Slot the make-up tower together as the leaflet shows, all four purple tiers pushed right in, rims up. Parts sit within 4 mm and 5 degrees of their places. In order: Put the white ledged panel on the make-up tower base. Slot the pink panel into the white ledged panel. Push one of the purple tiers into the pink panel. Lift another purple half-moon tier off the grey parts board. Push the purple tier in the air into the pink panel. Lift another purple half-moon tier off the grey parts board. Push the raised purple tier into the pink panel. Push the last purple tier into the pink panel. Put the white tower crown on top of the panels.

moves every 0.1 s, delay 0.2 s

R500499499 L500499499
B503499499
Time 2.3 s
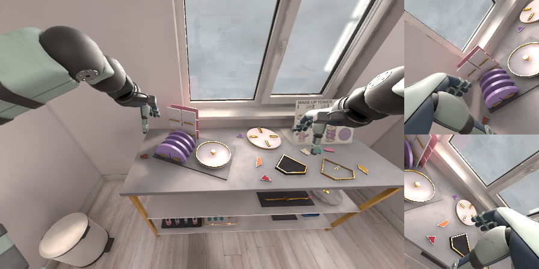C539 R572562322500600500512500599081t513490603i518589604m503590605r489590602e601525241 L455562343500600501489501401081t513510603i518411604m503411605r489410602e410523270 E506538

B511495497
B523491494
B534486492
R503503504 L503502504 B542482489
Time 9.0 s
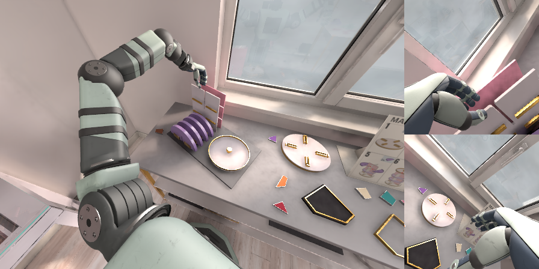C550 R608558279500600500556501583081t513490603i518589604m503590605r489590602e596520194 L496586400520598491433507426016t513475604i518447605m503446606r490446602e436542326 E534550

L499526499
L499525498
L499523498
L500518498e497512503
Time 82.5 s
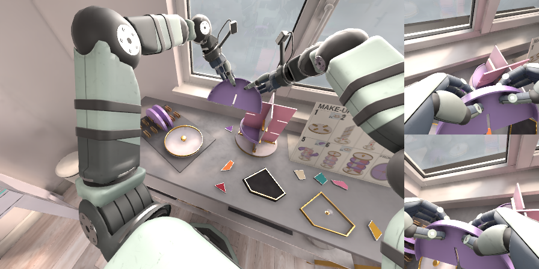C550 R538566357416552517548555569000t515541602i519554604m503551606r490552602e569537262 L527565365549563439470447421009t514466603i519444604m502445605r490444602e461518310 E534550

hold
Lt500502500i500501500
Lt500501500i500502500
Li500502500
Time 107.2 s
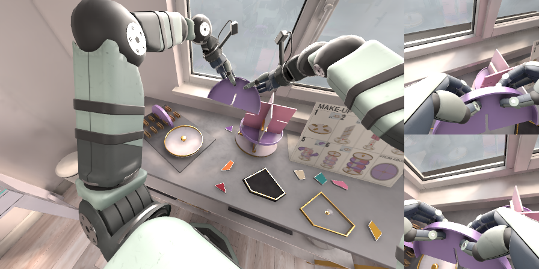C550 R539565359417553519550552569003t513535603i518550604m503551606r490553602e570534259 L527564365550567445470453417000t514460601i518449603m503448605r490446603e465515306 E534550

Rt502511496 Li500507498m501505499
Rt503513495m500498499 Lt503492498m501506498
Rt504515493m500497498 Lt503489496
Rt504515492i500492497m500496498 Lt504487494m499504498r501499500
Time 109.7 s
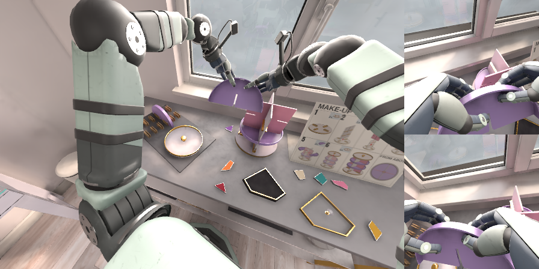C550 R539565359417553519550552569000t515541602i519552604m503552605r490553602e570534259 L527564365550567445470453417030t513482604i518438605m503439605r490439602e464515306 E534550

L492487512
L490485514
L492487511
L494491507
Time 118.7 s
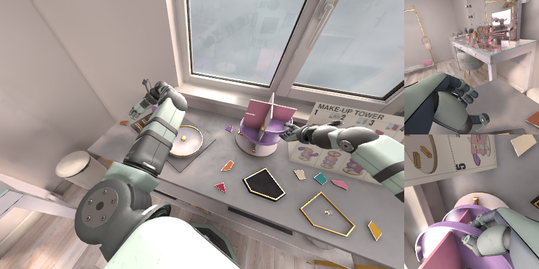C550 R591608353486513598508599488000t515541602i519552604m503552605r490553602e605560244 L408618384436575516538513592030t513482604i518439606m503439605r490439602e474567333 E534550

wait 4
R499499499
hold
hold
Rt500501499i499495498m500499500
Rt499500500i500499500m500499500
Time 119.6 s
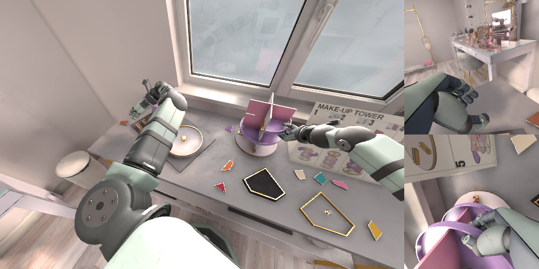C550 R590608353486513598508599488000t515541602i519552604m503552605r490553602e604560244 L408618384436575516538513592030t513482604i518439606m503439605r490439602e474567333 E534550

Rt500500499i500501500m500501500r500501500
Rt500501500
Rt500500499i500501500m500501500r500502500
Rt500499500i500501500m500501500r500502500
Rt500494500i500505500m500505499r500505500
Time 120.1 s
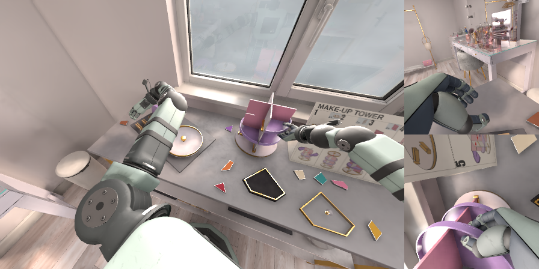C550 R590608353486513598508599488002t515539602i519554604m503553605r490554602e604560244 L408618384436575516538513592030t513482604i518439606m503439605r490439602e474567333 E534550

Rt499483502i500511500m500510499r500508500
Rt498482503i499510501m500508500r500506500
Rt498486502i499505501m500504501r500503500
Rt499492501m500499501
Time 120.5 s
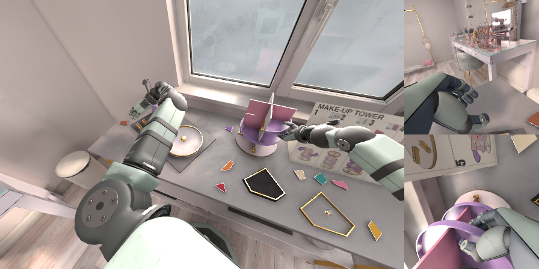C550 R590608353486513598508599488019t514530603i519562605m503560604r490560603e604560244 L408618384436575516538513592030t513482604i518439606m503439605r490439602e474567333 E534550

Ri499498500
Ri500497500
Ri500497500
Ri500497500
R500498498
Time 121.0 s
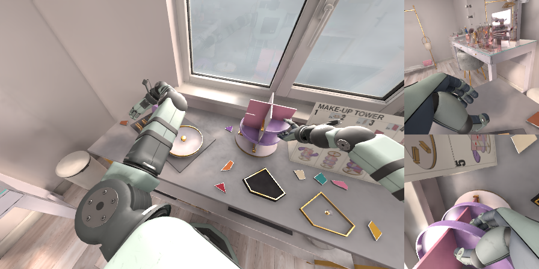C550 R590608353486513598508599488031t513519604i518563605m503561605r490562603e604560244 L408618384436575516538513592030t513482604i518439606m503439605r490439602e474567333 E534550

hold
R500498496
R501498493
R502498489
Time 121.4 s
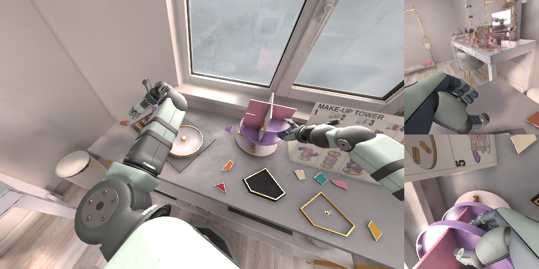C550 R590608353486513598508599488029t513519604i518560605m503561605r490562603e604560244 L408618384436575516538513592030t513482604i518439606m503439605r490439602e474567333 E534550

R503498483
R503497477501499499500
R504495473500496495500
R506494470499492490500
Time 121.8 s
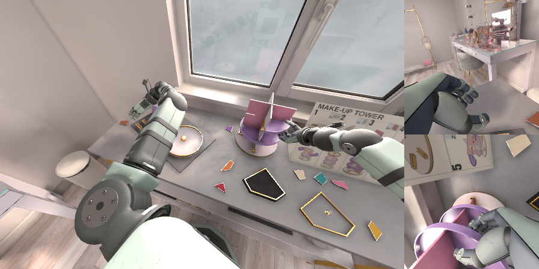C550 R590608349486513598508599488029t513519604i518560605m503561605r490562603e607559241 L408618384436575516538513592030t513482604i518439606m503439605r490439602e474567333 E534550

R507493468499488484500
R507491467498484478500e507490476
R508489467497481474500
R508489468496479472500
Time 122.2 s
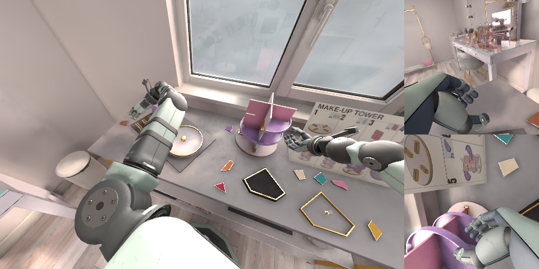C550 R592606337478516596523597489029t513519604i518560605m503561605r490562603e611556230 L408618384436575516538513592030t513482604i518439606m503439605r490439602e474567333 E534550

R508489468496478471500
R508488467495477471500
R508487466494477472500
R507487466493478472500
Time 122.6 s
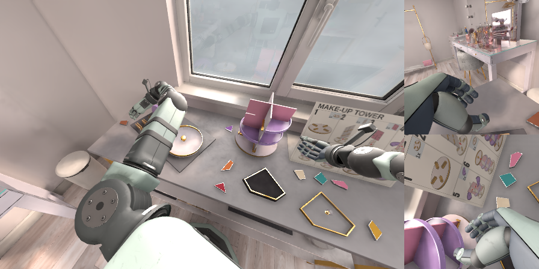C550 R595601323460534585561579498029t513519604i518560605m503561605r490562603e613549219 L408618384436575516538513592030t513482604i518439606m503439605r490439602e474567333 E534550

R507487466492477472500
R506487466491477473500
R506488466490477474500
R506488465490476474500
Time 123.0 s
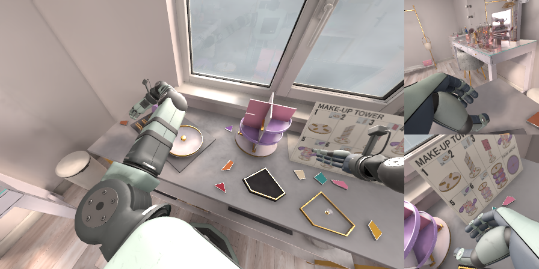C550 R599597309454560565586549517029t513519604i518560605m503561605r490562603e612543209 L408618384436575516538513592030t513482604i518439606m503439605r490439602e474567333 E534550

R507487465489475475500e497495480
R506487464488476475500
R506488464488476476500
R505488464487475476500
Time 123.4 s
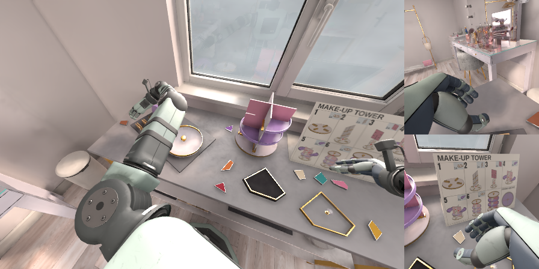C550 R602592293462584539588519543029t513519604i518560605m503561605r490562603e611539199 L408618384436575516538513592030t513482604i518439606m503439605r490439602e474567333 E534550

R505489466487476478500
R504490470488479481500
R503493476490483486500 L500499499
R502495483493488490500
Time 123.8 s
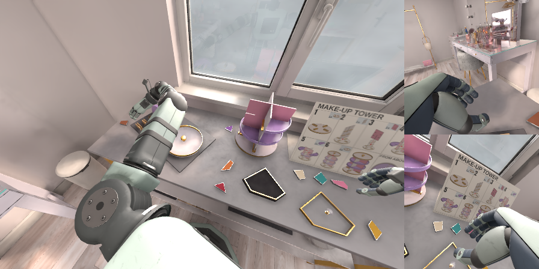C550 R605588278485598513571502570029t513519604i518560605m503561605r490562603e609538190 L408618384436575516538513592030t513482604i518439606m503439605r490439602e474567334 E534550

R501497490496493495500
hold
R500499498
hold
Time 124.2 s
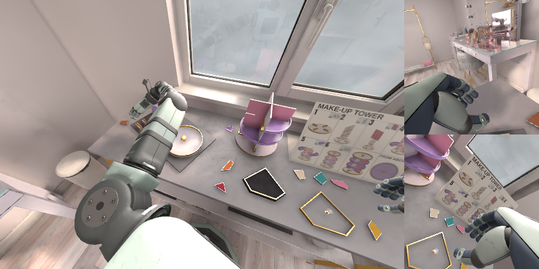C550 R606586270499600501556500583029t513519604i518560605m503561605r490562603e608537186 L408618384436575516538513592030t513482604i518439606m503439605r490439602e474567334 E534550

hold
B500501495
B498503481
B497505463
B496507448
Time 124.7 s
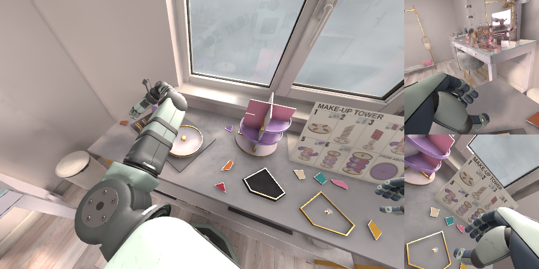C550 R607586270499600500556500583029t513519604i518560605m503561605r490562603e608538185 L408618384436575516538513592030t513482604i518439606m503439605r490439602e474567334 E534550

B496508442
B495508444
R499499500500500499500 B496507454
B498504470
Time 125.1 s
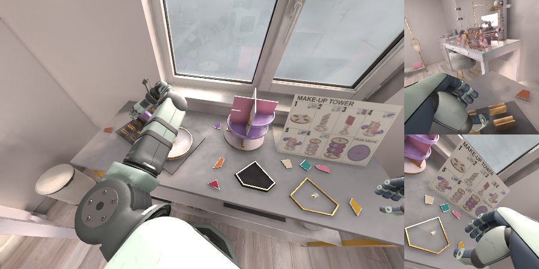C550 R606586270499600500556500583029t513519604i518560605m503561605r490562603e608538185 L408618384436575516538513592030t513482604i518439606m503439605r490439602e474567334 E534550

hold
hold
hold
hold
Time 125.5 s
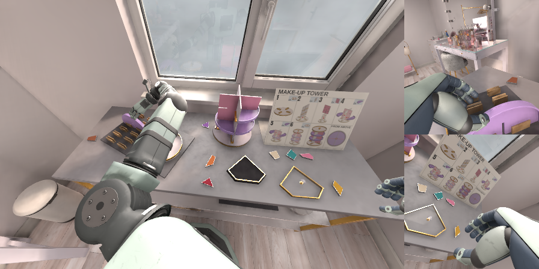C550 R607585270500600500556500583029t513519604i518560605m503561605r490562603e608537186 L408618385436575516538513592030t513482604i518439606m503439605r490439602e475567334 E534550

hold
L500502498t500499501i500503500m500503500r500502500
L500505498t500498500i500503499m500501499r500503500
L500507497t501492499i500506499m500503499
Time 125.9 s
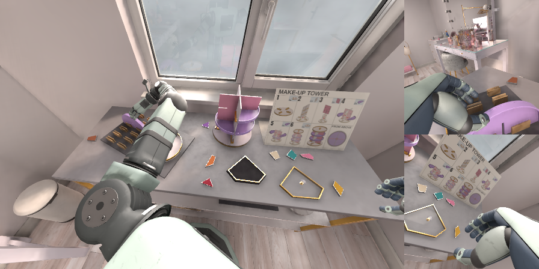C550 R606586270500600500556500583029t513519604i518560605m503561605r490562603e608537186 L408618384436575516538513592030t513482604i518439606m503439605r490439602e474567334 E534550

L500508497500499500500t500498500i500501500m500501500
L501508497t500495499i500502500m500502500
L500506498t499503501i500498501m500500501
Li500498500
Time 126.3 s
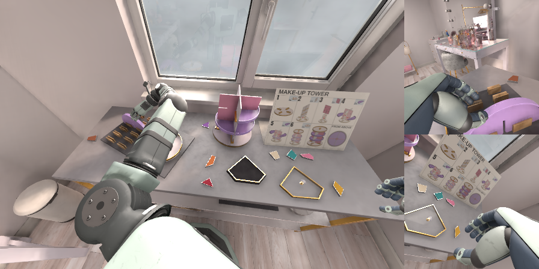C550 R606586270500600500556500583029t513519604i518560605m503561605r490562603e608537186 L408621384436575516538513592021t513477604i518444605m503442605r490442602e474569334 E534550

hold
Lt500501500
hold
hold
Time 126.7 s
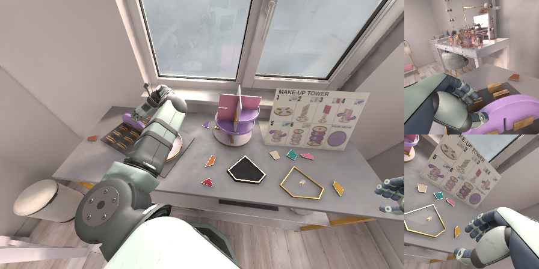C550 R606586270500600500556500583029t513519604i518560605m503561605r490562603e608537186 L408622384436575515537513592025t512479605i518442605m503442606r490442602e474570334 E534550

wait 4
L499500500
L498501500500500499500
L495504500
L493505501
L491508502
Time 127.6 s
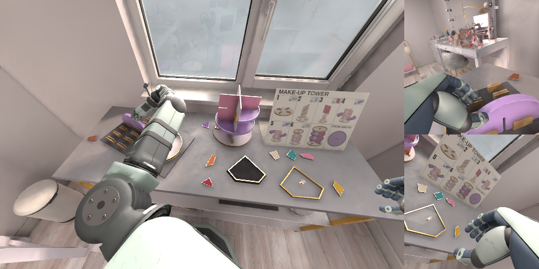C550 R606586270500600500556500583029t513519604i518560605m503561605r490562603e608537186 L408623384436575515537513592025t512479605i518442605m503442606r490442602e473570334 E534550

L489511502
L488512502
L488512501
L490510501
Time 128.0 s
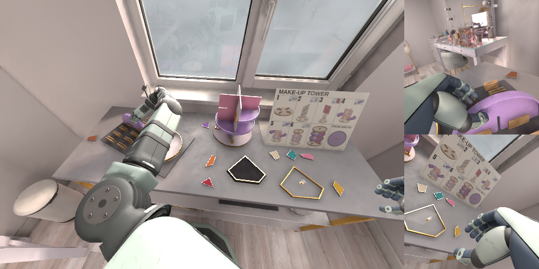C550 R606586270500600500556500583029t513519604i518560605m503561605r490562603e608537186 L405626385436576515537513592025t512479605i518442605m503442606r490442602e469574335 E534550

L493508501
L495505500
L497503499
hold
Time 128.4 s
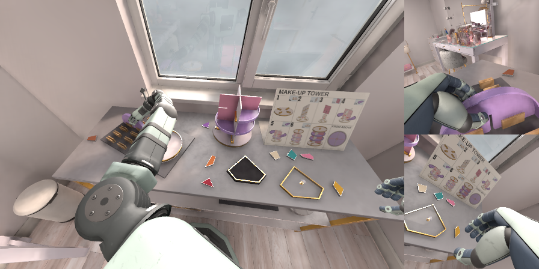C550 R607585270500600500556500583029t513519604i518560605m503561605r490562603e608537186 L400631386436575515537513592025t512479605i518442605m503442606r490442602e465579335 E534550

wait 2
Lt499493500i501503500m500504500r500504501
Lt500489499i501507498
Lt500489498i501507498m500504500r500504500
Lt502488498i500507498m500504500r500503499
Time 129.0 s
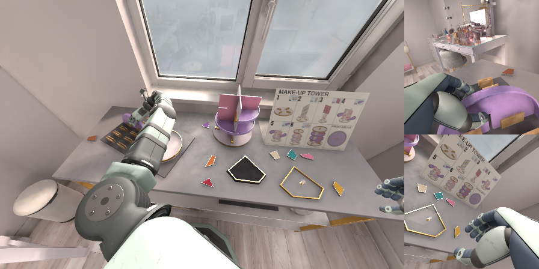C550 R607586270500600500556500583029t513519604i518560605m503561605r490562603e608537186 L400632386436576515537513592023t512478605i518442605m503442606r490442602e464580335 E534550

Lt502489498i499507498m500505500
Lt502490498i499506498r500501500
Lt502489496i499507497
Lt502487494
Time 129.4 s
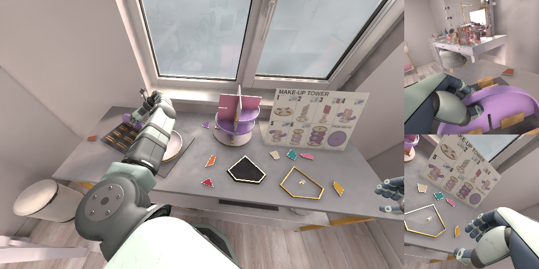C550 R607586270500600500556500583029t513519604i518560605m503561605r490562603e608537186 L400632386436576515537513592003t513465603i518451603m503448606r490447602e464580335 E534550

Lt503485493m500500499
Lt503485493
Lt503485492
Lt503484491m500502498
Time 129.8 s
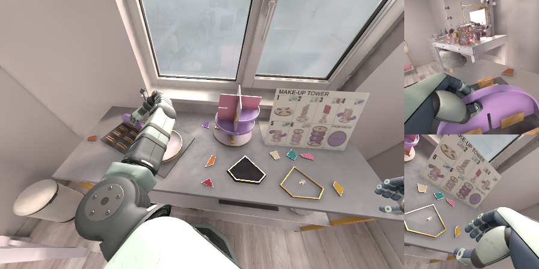C550 R607585270500600500556500583029t513519604i518560605m503561605r490562603e608537186 L400632386436576515537513592000t514462602i518450603m503449606r490447602e464580335 E534550

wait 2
L500496498
L500492498
L500485498
L501480498
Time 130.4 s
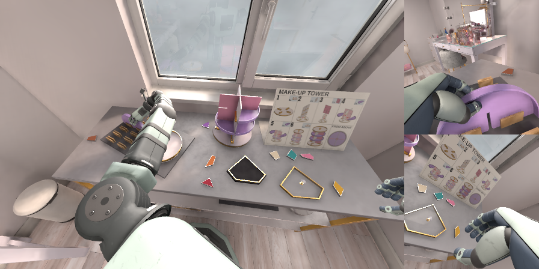C550 R606585270500600500556500583029t513519604i518560605m503561605r490562603e608537185 L400632386436576515537513592000t514460602i518449603m503448605r490447602e464580335 E534550

L501475498
L501473498
L500475499
L500478499
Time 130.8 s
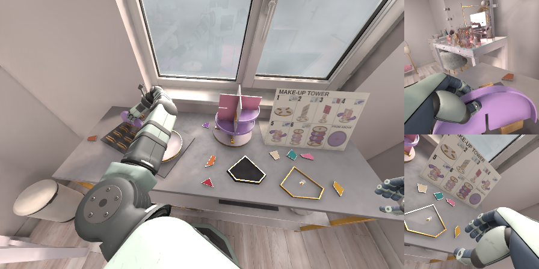C550 R606585270500600500556500583029t513519604i518560605m503561605r490562603e608537186 L400625386436576515537513592000t514460601i518449603m503448605r490447602e465574335 E534550

L500484499
L500489499
hold
L500497498
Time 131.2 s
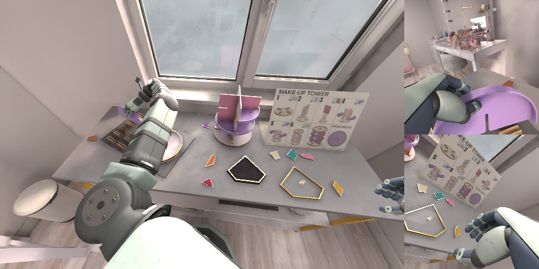C550 R607585270500600500556500583029t513519604i518560605m503561605r490562603e608537186 L400616386436576516537513592000t514460601i518448603m503448605r490447602e467569335 E534550

hold
hold
L506499498503502498500
L513498497506505496500
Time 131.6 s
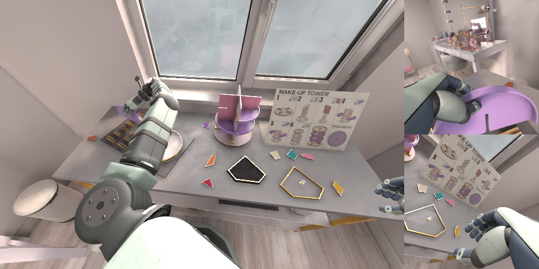C550 R607585270500600500556500583029t513519604i518560605m503561605r490562603e608537186 L400614386436576515537513592000t514460601i518448603m503448605r490447602e467568335 E534550

L524497496511508494500
L534496495514511491500
L543495494517514487500e520439474
L548495493519516485500
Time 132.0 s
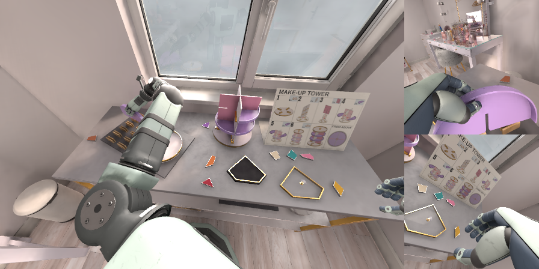C550 R607585270500600500556500583029t513519604i518560605m503561605r490562603e608537185 L405615386442577526544503590000t514460601i518448603m503448605r490447602e473559332 E534550

L550495493519517483500
L550496494518517481500
L549497495516517480500
L549497496514518479500t501496499m500504500
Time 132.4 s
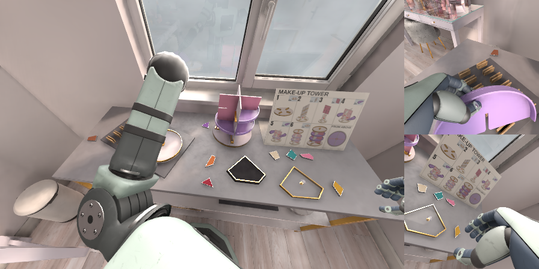C550 R606586270500600500556500583029t513519604i518560605m503561605r490562603e607537186 L426613385468575557560469574000t514460601i518448603m503448605r490447602e478533320 E534550

L549497497512518479500t501494499
L548498497511518478500e478482484
L546498497509518478500t502493498m501504500
L544498498508517479500t502489496
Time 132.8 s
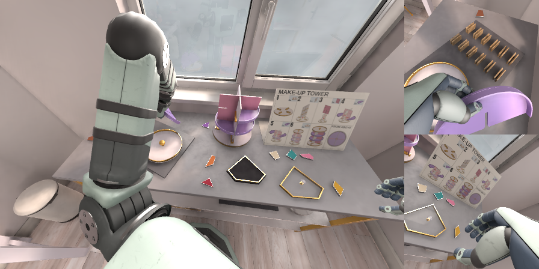C550 R607586270500600500556500583029t513519604i518560605m503561605r490562603e608537186 L446612385502566575562440551000t514461602i518449603m503449605r490447602e471518309 E534550

L542498499506516480500t503487494
L540499499504516480500
L540499499502515480500
L538499499501515481500
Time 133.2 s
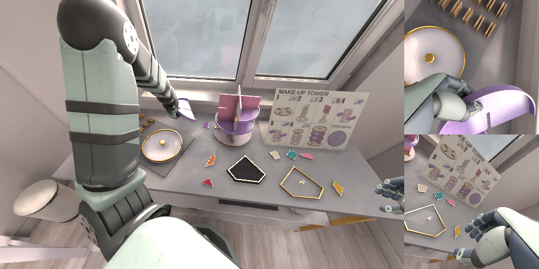C550 R607585270500600500556500583029t513519604i518560605m503561605r490562603e608537186 L470610385543547577548416525000t514462603i518449603m504450606r490447602e460514306 E534550

L535498499501514483500
L529498499501511486500
L521498499500508490500
L513499499500506493500
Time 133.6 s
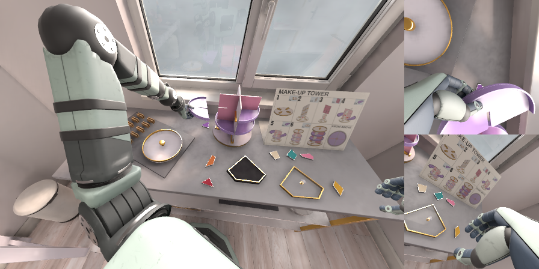C550 R607585270500600500556500583029t513519604i518560605m503561605r490562603e608537186 L487609384569529566527405514000t515461603i518449603m504449606r490447602e449518310 E534550

L506499499500503496500
hold
hold
L499499499501501499500
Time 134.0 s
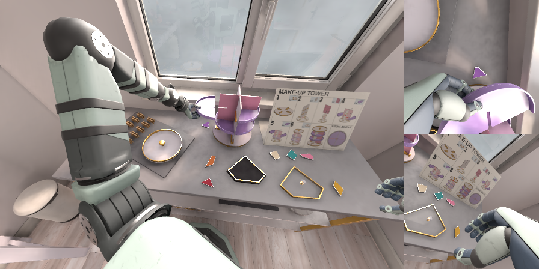C550 R607585270500600500556500583029t513519604i518560605m503561605r490562603e608537186 L494609384578521560517402512000t515461603i518449603m504449606r490447602e446521313 E534550

L499499499503502498500
L498499500505504497500
L498499500506504496500
L500500500505503496500
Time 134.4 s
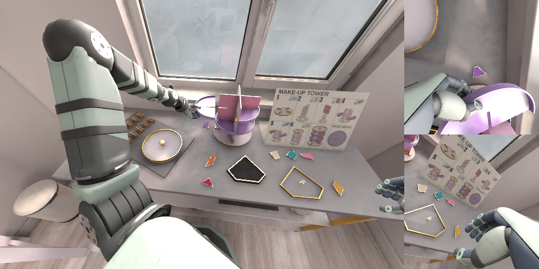C550 R607585270500600500556500583029t513519604i518560605m503561605r490562603e607537186 L494608384579519559516402510000t515461603i518449603m504449606r490447602e444522313 E534550

L504500499504503497500
L510498498
L515498497
L520499495
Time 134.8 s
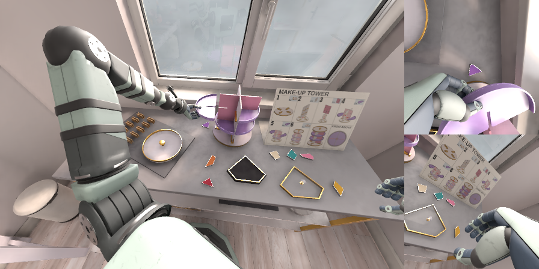C550 R607585270500600500556500583029t513519604i518560605m503561605r490562603e608537186 L495608384582511556512401502000t515461603i518449603m504449606r490447602e442524315 E534550

L522499495e519498503
L521499496
L520498496
L516498496
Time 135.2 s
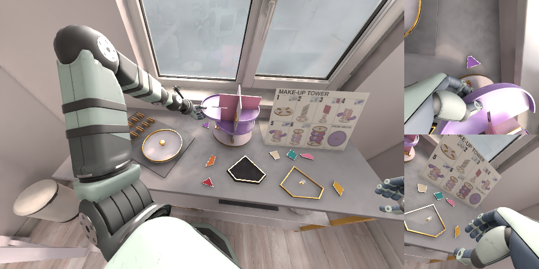C550 R607585270500600500556500583029t513519604i518560605m503561605r490562603e608537186 L502608383583510555511401502000t515461603i518449603m504449606r490447602e447524316 E534550

L512498497
L510499497
L510499497
L513499497
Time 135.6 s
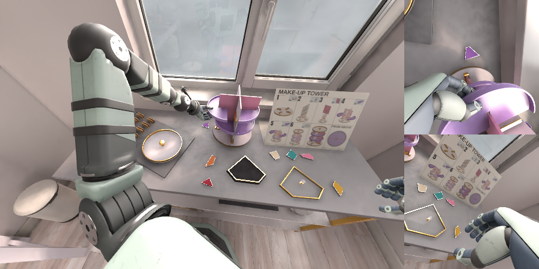C550 R607586270500600500556500583029t513519604i518560605m503561605r490562603e607537186 L510608382583510555511401501000t515461603i518449603m504449606r490447602e452523316 E534550

L515499497
L515499497
L512500497
L509500498
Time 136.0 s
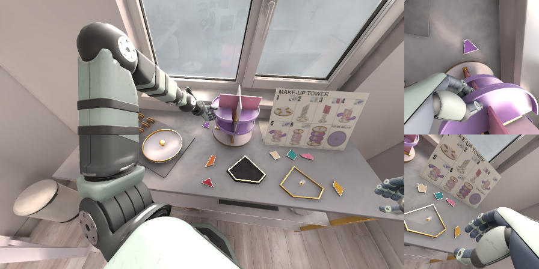C550 R607586270500600500556500583029t513519604i518560605m503561605r490562603e608537186 L515608381583510555511401501000t515461603i518449603m504449606r490447602e455523316 E534550

L507500498
L506500499m499499499
L504500499t501488494m498498499
Lm498497499
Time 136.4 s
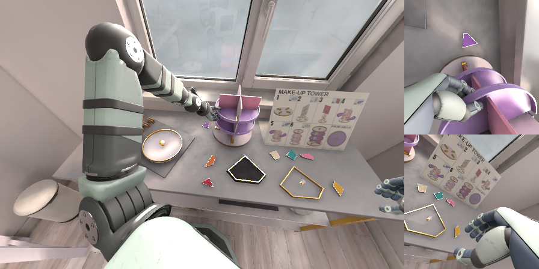C550 R607586270500600500556500583029t513519604i518560605m503561605r490562603e608537186 L520608381583510555511401501000t515461603i518449603m504450606r490447602e459523317 E534550

Lm499499499
Lt500488495m501501500
Lm501502500
Lt501491497i500506498
Lt501497499i500502500m499500500
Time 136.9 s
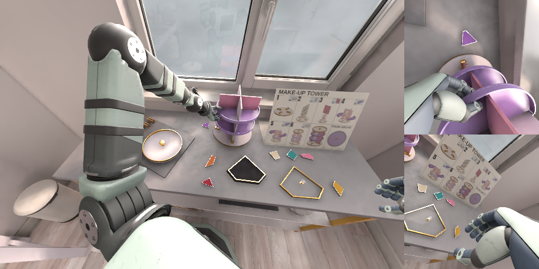C550 R607586270500600500556500583029t513519604i518560605m503561605r490562603e608537186 L521607381583510555511401501000t514461603i518449603m503448605r490447602e459523316 E534550

L500500499t500500499i500499500m499499500
Lt500500499m499498500r500499500
Lt500500499i500499500m500497500r500498500
Lt500501500i500499500
Lt500503500i500497500m500496500r500496500
